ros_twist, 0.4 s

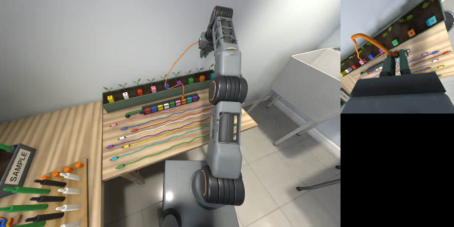R 687 -13 289, 35 10 -93, -1 -99 -11, 13. Base. Head 1 53. Camera 14 168 603, 60 1 -80, 2 -100 0

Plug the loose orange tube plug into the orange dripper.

twist: {linear: {x: 0.062, y: -0.097, z: -0.111}, angular: {x: -0.17, y: -0.30, z: 0.24}}
gripper: {position: 0.000}
cmd_vel: {linear: {x: 0.000, y: 0.000}, angular: {z: 0.000}}
head: {pan: 0.00, tilt: 0.00}
